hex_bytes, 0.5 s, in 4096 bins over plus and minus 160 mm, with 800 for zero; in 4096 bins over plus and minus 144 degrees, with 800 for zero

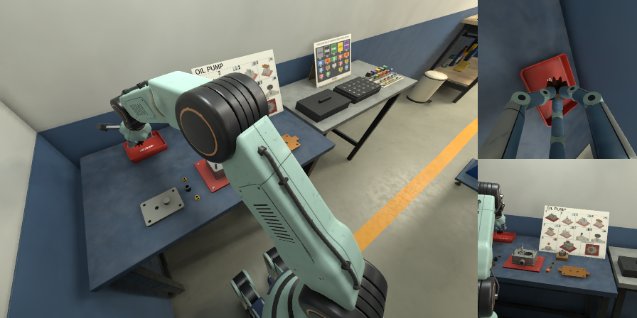R -397 464 504, -45 81 38, 25 -29 92, 7, tips 0 -11 146, 10 6 146, -10 6 146. Camera 554, 0 76 65, 100 0 0

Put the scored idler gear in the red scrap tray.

81E8C59C37FB7FE80AFFF800800800800800800800800800
